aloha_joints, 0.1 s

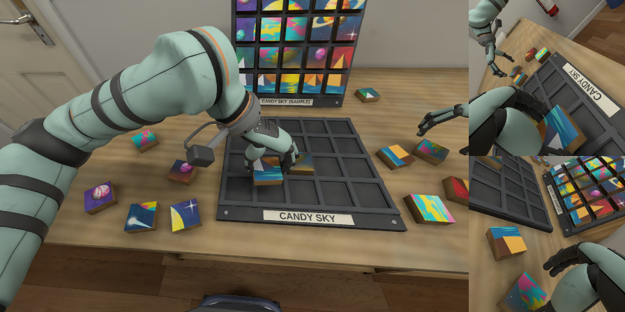R joints 61 106 -39 94 147 -71 -20, 542 -420 50, -1 0 -100, 71 70 0, 62, tips 13 2 105, 18 76 106, 3 76 105. L joints 95 42 -45 116 116 -92 35, 438 -37 66, 1 0 -100, -10 100 0, 45, tips 13 -10 105, 17 -67 105, 3 -68 105. Torso joints 98. Base. Head 4 32. Camera 258 5 333, 61 7 -79, 7 -100 -3
[1.655, 0.736, -0.792, 2.033, 2.020, -1.606, 0.619, 0.56, 0.013, -0.010, 0.105, 0.017, -0.067, 0.105, 0.003, -0.068, 0.105, 1.058, 1.849, -0.674, 1.639, 2.574, -1.235, -0.353, 0.77, 0.013, 0.002, 0.105, 0.018, 0.076, 0.106, 0.003, 0.076, 0.105, 0.098, 0.000, 0.000, 0.000, 0.076, 0.566]

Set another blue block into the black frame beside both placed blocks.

[1.637, 0.697, -0.808, 2.047, 2.020, -1.597, 0.576, 0.37, 0.014, -0.027, 0.102, 0.017, -0.056, 0.104, 0.004, -0.062, 0.104, 1.035, 1.845, -0.681, 1.647, 2.564, -1.202, -0.385, 0.76, 0.013, 0.002, 0.104, 0.018, 0.077, 0.105, 0.003, 0.076, 0.105, 0.098, 0.000, 0.000, 0.000, 0.074, 0.564]
